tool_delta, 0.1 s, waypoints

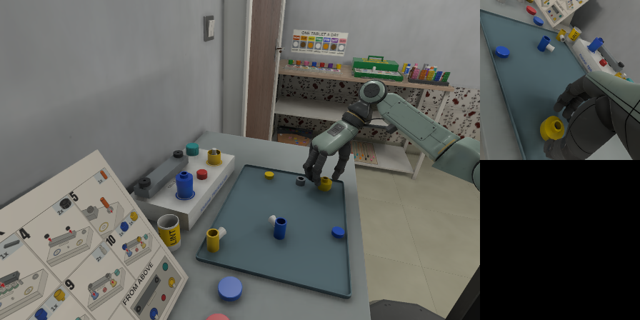R 271 447 717, 0 100 0, -93 0 -37, 50, tips 20 21 149, 31 91 150, 8 91 149, -13 49 79. Base. Camera 1291, 2 49 87, 100 -4 0

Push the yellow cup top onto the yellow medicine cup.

R500500507500500499501t500499500i500500500m500500500r500500499 B500500500
